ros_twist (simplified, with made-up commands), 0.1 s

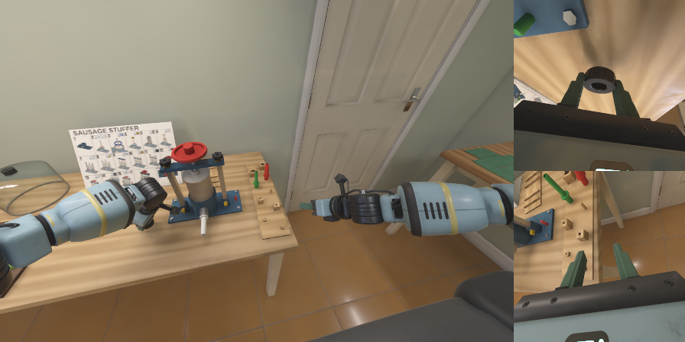R 525 -283 873, 67 28 -69, 14 -96 -26, 44. L 626 314 806, 20 44 -87, -92 39 -1, 44. Base. Head -12 40. Camera 176 -18 1365, 75 -16 -64, -21 -98 0

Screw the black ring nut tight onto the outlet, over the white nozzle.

right_twist: {linear: {x: 0.000, y: 0.000, z: 0.000}, angular: {x: 0.00, y: 0.00, z: 0.00}}
right_gripper: {position: 0.044}
left_twist: {linear: {x: -0.089, y: -0.057, z: 0.014}, angular: {x: -0.69, y: -0.04, z: 0.71}}
left_gripper: {position: 0.037}
cmd_vel: {linear: {x: 0.000, y: 0.000}, angular: {z: 0.00}}
head: {pan: 0.00, tilt: 0.00}
